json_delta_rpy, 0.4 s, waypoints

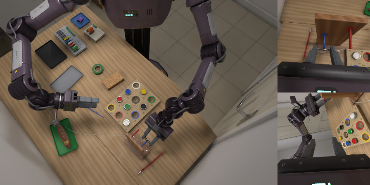R 476 -214 234, 1 94 -35, 0 -35 -94, 46. L 625 -3 124, 41 -50 -77, -77 -64 0, 34. Base. Camera 781 -39 1035, -39 1 -92, 8 100 -2

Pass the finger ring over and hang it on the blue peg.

{"right": {"position": {"x": -0.1, "y": 0.1, "z": 0.2}}, "left": {"position": {"x": 16.5, "y": -19.3, "z": -8.2}, "rotation": {"roll": 0.1, "pitch": -0.4, "yaw": 0.0}, "grip": 0.45}}
